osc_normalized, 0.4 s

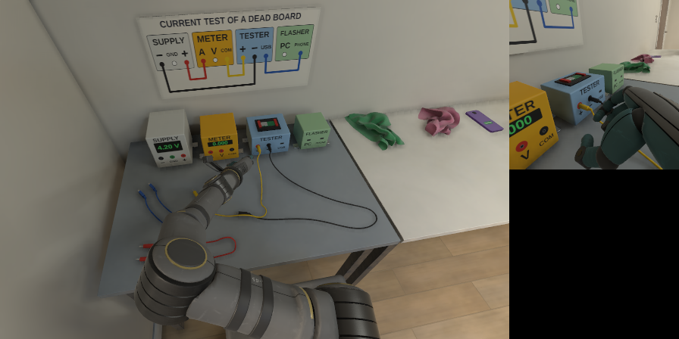R 581 97 99, 77 14 -62, 26 -96 10, 12, tips 14 22 91, 14 57 91, 6 36 62. Base. Camera 16 146 706, 65 -12 -75, -18 -98 0

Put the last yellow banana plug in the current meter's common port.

[-0.272, 0.473, -0.163, 0.075, 0.043, 0.130, 0.69, 0.000, 0.000, 0.000, 0.000, 0.000, 0.000, 0.000, 0.000, 0.000, 0.000, 0.000, 0.000]
